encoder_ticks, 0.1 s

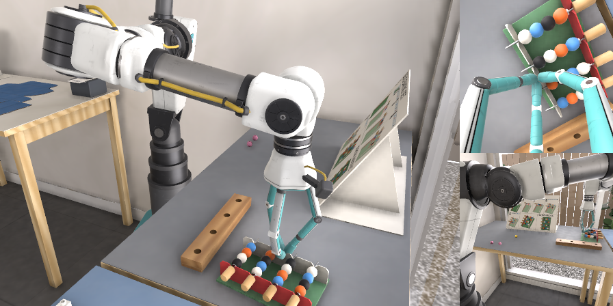R joints 19 103 -24 86 -77 78 -17, 432 -609 841, 0 0 -100, -99 -13 0, 0, tips 0 -4 199, 7 5 200, -4 3 200. Torso joints 238. Base. Camera 420 -1143 1283, -15 89 -43, 99 16 0
2268,3214,1777,3025,1172,2939,1856,0,0,-4,199,7,5,200,-4,3,200,238,0,0,2048

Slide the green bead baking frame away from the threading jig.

2091,3165,2010,2996,1122,2991,1954,4,0,5,196,-6,-4,194,10,-6,193,237,0,0,2048
